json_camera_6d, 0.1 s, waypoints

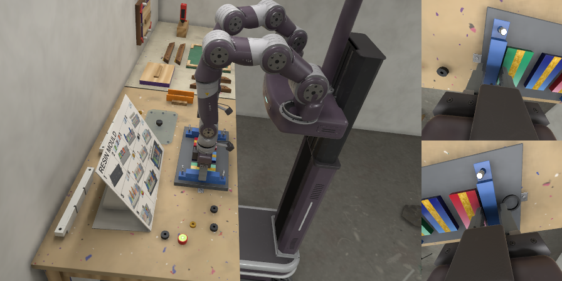R -21 -41 1440, -10 77 63, 5 -63 78, 38. L -30 124 1230, -10 77 63, 5 -63 78, 38. Base. Camera 922, 11 -78 -62
{"right": {"position": [-0.021, -0.041, 1.440], "rotation": [-0.993, -0.111, -0.028, 0.048, -0.625, 0.779], "gripper": 0.038}, "left": {"position": [-0.030, 0.124, 1.230], "rotation": [-0.994, -0.111, -0.026, 0.049, -0.627, 0.777], "gripper": 0.038}, "base": [0.000, 0.000, 0.000]}

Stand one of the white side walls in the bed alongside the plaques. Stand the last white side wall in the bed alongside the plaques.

{"right": {"position": [-0.019, -0.056, 1.427], "rotation": [-0.993, -0.112, -0.030, 0.047, -0.623, 0.781], "gripper": 0.038}, "left": {"position": [-0.017, 0.102, 1.212], "rotation": [-0.993, -0.114, -0.034, 0.045, -0.621, 0.782], "gripper": 0.048}, "base": [0.000, 0.000, 0.000]}
